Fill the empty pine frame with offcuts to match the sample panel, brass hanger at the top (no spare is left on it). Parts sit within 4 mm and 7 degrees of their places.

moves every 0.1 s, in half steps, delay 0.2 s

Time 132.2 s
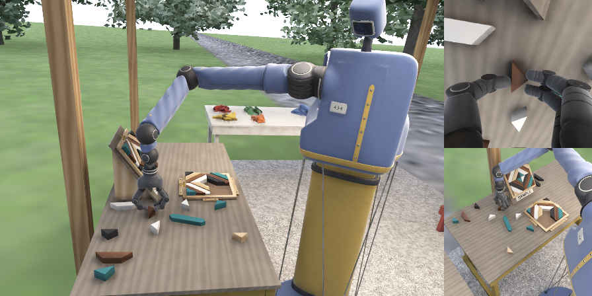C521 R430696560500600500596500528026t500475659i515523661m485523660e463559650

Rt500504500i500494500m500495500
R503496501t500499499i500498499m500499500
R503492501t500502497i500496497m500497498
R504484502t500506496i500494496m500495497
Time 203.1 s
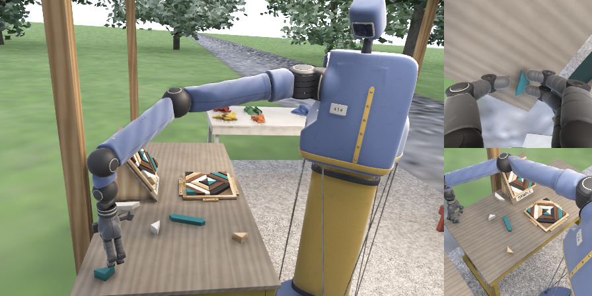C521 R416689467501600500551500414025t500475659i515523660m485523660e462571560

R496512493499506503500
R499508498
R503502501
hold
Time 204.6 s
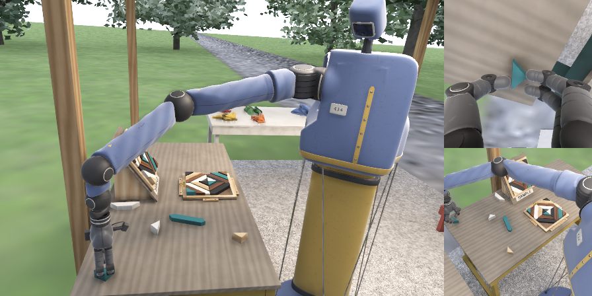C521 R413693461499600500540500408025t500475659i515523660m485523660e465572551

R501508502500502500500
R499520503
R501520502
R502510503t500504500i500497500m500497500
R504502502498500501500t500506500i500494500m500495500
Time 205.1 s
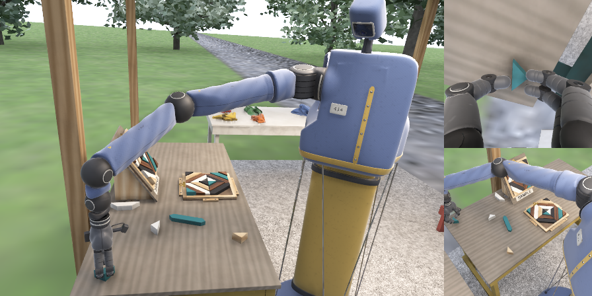C521 R412695461500600500539500408025t500475659i515523660m485523660e466573550

R504500502t500506500m500495500
Ri500494500m500495500
Rt500499499i500499499m500499499
R503494501t500502497i500496497m500496498
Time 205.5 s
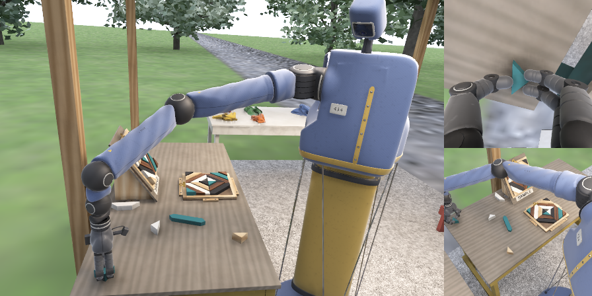C521 R412697461499600500539500408017t500480659i515519661m485520660e466574550

R504486502t500506496i500494496m500494497
R505466509t500508496i500493497m500494497
R509446515t500509496i500492497m500493497
R517436532500498500500
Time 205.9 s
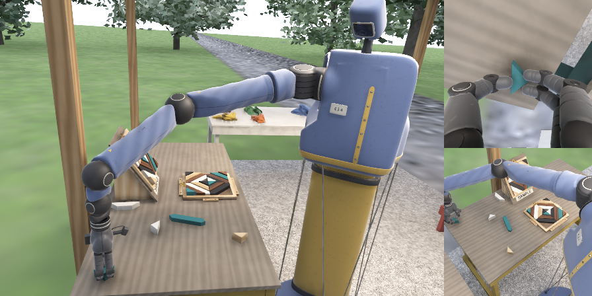C521 R412696461499600500539500408017t500479658i515518660m485519660e465574551

R524438551500496500500i500492496e474454556
R534454573501494497500e474454580
R542472594501492497500e475474600
R550488615502490499500e479490621
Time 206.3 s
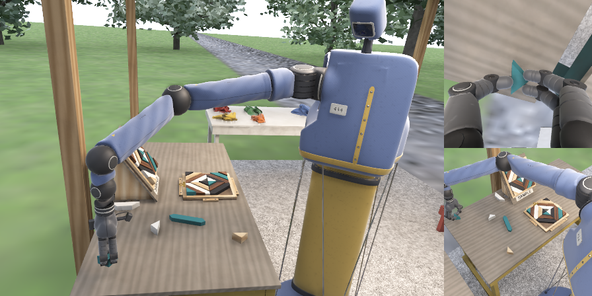C521 R414686466498600499540500408017t500479659i515518661m485519660e460566563

R557494630502488499500e483492633
R561498636501488497500e491496637
R564498642501488497500e497490636
R564498642501488497500
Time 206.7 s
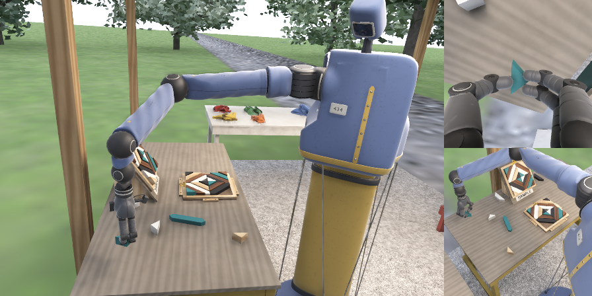C521 R425681490498600499547500411017t500479659i515518661m485519660e455560590

R563498640501488497500
R563498640502488496500
R564500642502488496500
R562500643501488497500
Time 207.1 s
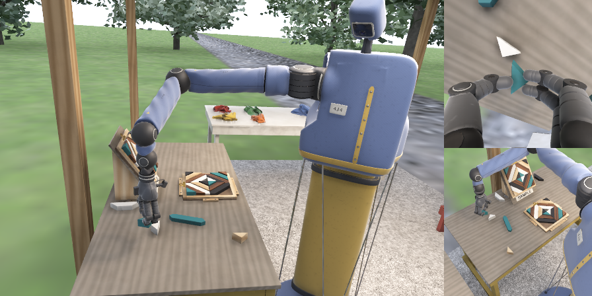C521 R436681516498600499553500415017t500479659i515518661m485519660e456558621

R562498643501488497500
R562496643501488497500
R563498640501488497500
R563498640502488499500
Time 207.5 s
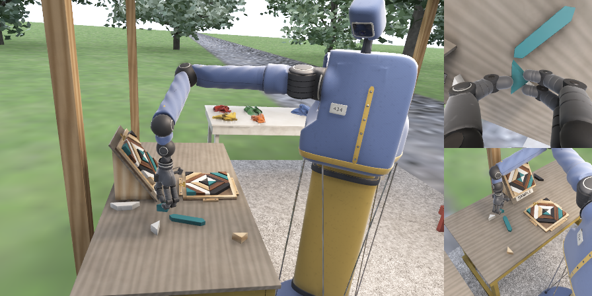C521 R450682550498600499561500421017t500479659i515518661m485519660e463554650

R562498638502488499500
R562496638501488497500
R563496640501488497500
R563498640500488500500e600476619
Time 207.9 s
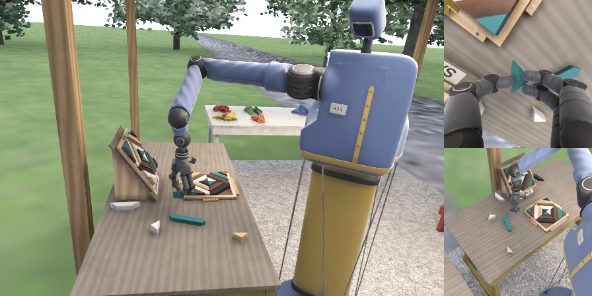C521 R463682580498600500568501427017t500479659i515518661m485519660e476547676

R561498636500488500500e611484619
R565500639499488498500e620478614
R564500634499490498500e612460593
R546496601500492500500e581452558
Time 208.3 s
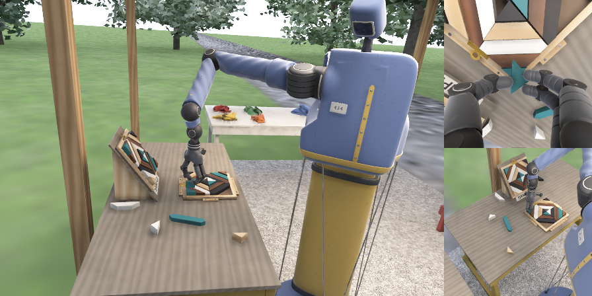C521 R473681604498600500574501432017t500479659i515518661m485519660e495539699

R534498578502494499500e559460539
R524498554502494499500e541474524
R516498533e527484516
R509508518
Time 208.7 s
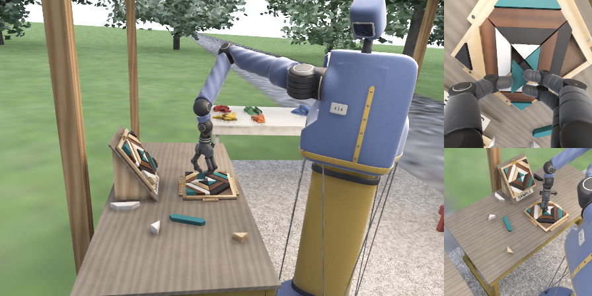C521 R486682632499600500579501438017t500479659i515518661m485519660e515530715

R504516507
R502516499
R501512497
hold
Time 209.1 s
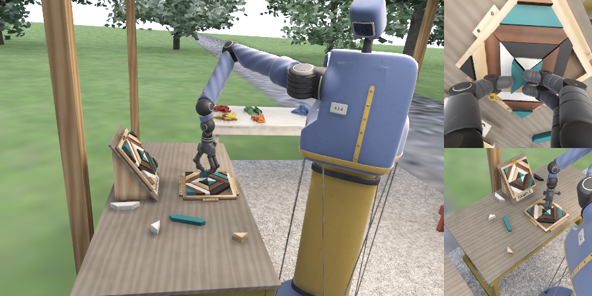C521 R488684638499600500580501439017t500479659i515518661m485519660e518528717

hold
hold
hold
R502498499
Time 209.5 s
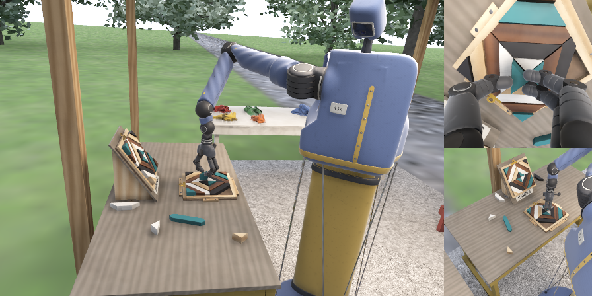C521 R488685638499600500580501439017t500479659i515518661m485519660e517529716

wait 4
R501498497
R500498496
hold
R501498497
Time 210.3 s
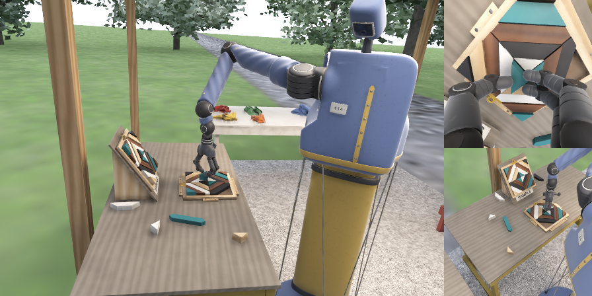C521 R488685637499600500580501439017t500479659i515518661m485519660e517529716

hold
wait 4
R503502498502500503500
R503506498504500507500
R503508498
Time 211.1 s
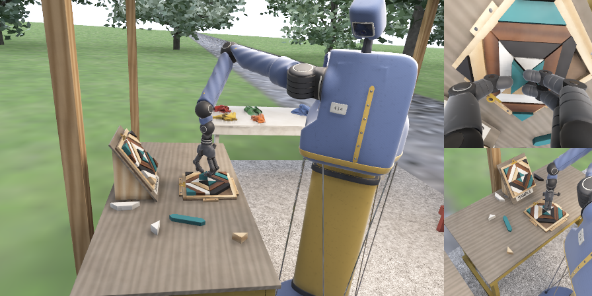C521 R488686637499600500580501439017t500479659i515518661m485519660e516529716

R503508498
R503506498
R505504497m500492496
R503506498500498500500
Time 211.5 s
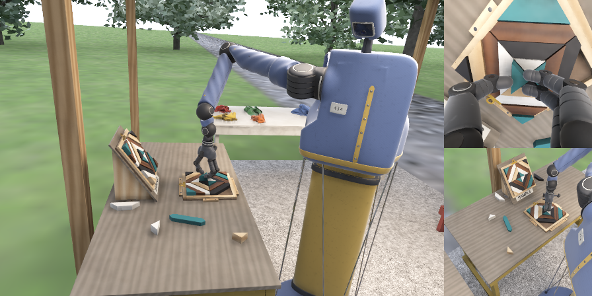C521 R488688637496600502579504439017t500479659i515518661m485519660e515530715

R503508498
R502510499e492510495
R502512499e492514495
R500512500e492512495
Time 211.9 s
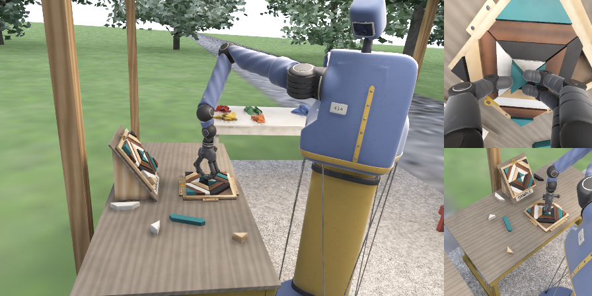C521 R488690637496600502580504440017t500479659i515518661m485518660e513530714

R501512502e491510494
R503508501e491506494
R502504499e496506498
hold
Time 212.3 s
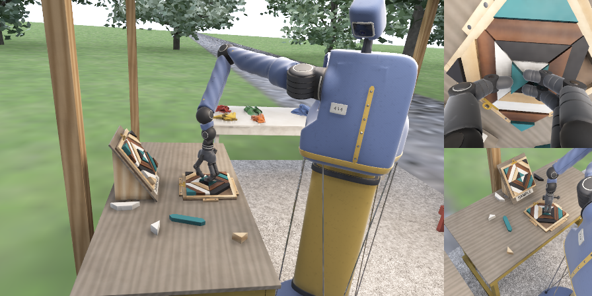C521 R488693637496600502580504440017t500479659i515518661m485518660e512532713

hold
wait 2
Rt500505498i500496498m500496498
R503494498t500501500i500499500m500499500
R503488498t500498500i500502500m500502500
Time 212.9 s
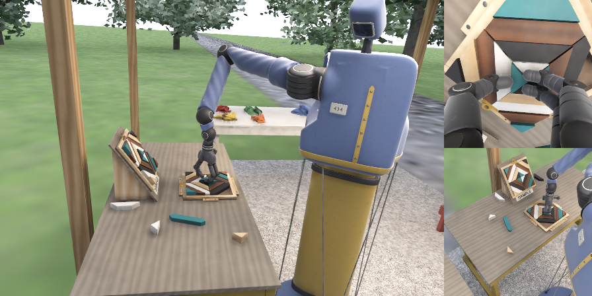C521 R488694637496600502580504440017t500479659i515518660m485518660e512533713

R501482497t500497500i500503500m500503500
R498466489500504500500t500495500i500505500m500505500
R496452482500506500500t500489501i500512500m500511500
R488454461498512501500t500485503i500519507m500518507e497502499
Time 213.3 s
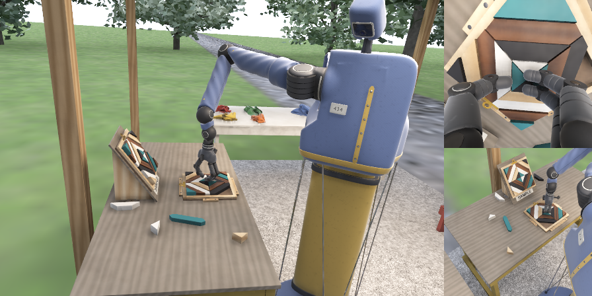C521 R488692637496600501580504440019t500478659i515519660m485520660e513532714

R478464441496518500500t500483512i500523517m500522517e477516486
R466480418496526500500t500482516m500517515e450528468
R454492399494534501500t500488513m500509509e433538452
R441498381490540504500i500503503m500504503e423542440
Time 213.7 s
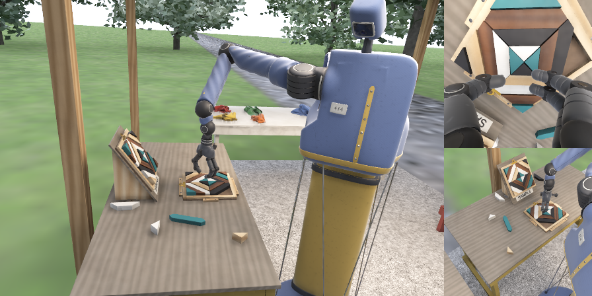C521 R486684631496600500576503435045t500466661i515534665m485533665e512531713

R433498377490546504500e420542432
R422496377489548505500e421542424
R416498383490548506500e428540425
R411496393491548508500e434530423
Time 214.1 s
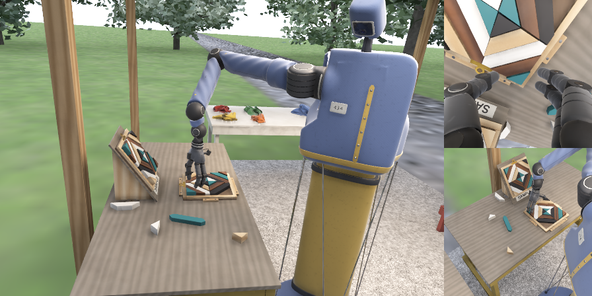C521 R473682606494600495552499414075t500450677i515548678m485548678e496539701

R405496399490548511500e437526424
R397496409490548511500e447524425
R389496416493548511500
R384498426494548513500
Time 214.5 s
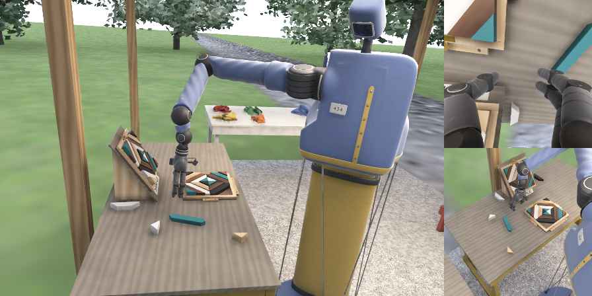C521 R453682582487599492518494402075t500451677i515548678m485548678e481547684

R378498432494548513500
R373496442495548515500
R370496449497546514500
R376496459498542513500
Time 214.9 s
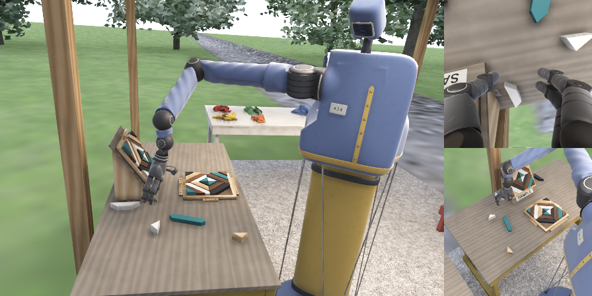C521 R431682566478597493487490401075t500451677i515548678m485548678e470551666

R387496469498538513500
R409496481500530512500e475506433
R430496489501522509500
R454494493500514507500
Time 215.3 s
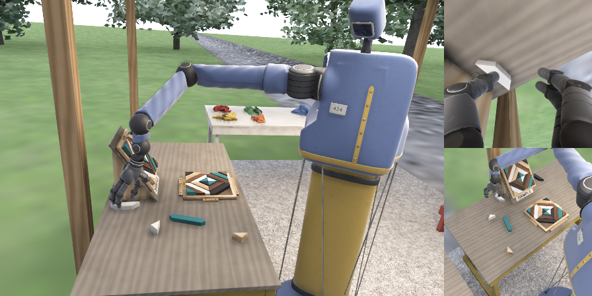C521 R400682555469595500454485413075t500451677i515548678m485548678e462555648

R475496501501508506500
R490496504
R499498506
R504504521
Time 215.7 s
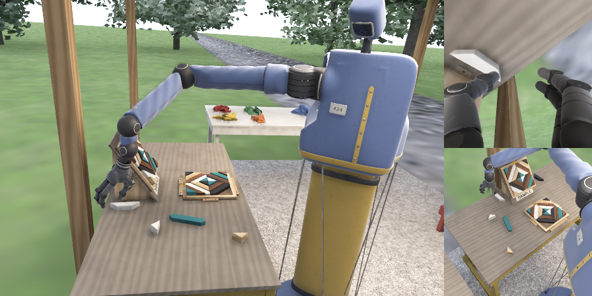C521 R388682553465594504444483419075t500451677i515548678m485548678e460555639

R508510535
R508514544
R508512540
R508510535
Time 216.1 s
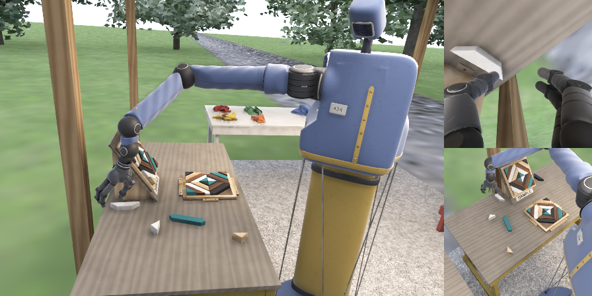C521 R388684557465593505444483419075t500451677i515548678m485548678e460555642

R507508531
R505506527
R505504523
R505502516
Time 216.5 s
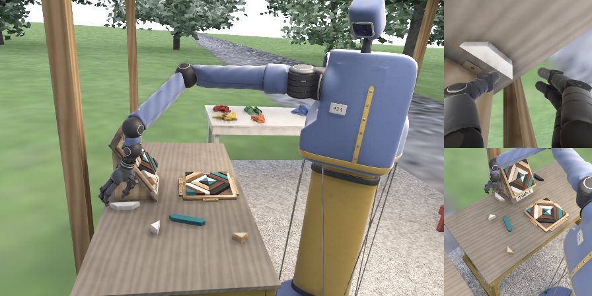C521 R389687564464593505444483419075t500451677i515548678m485548678e462555647

R505500509
hold
hold
hold
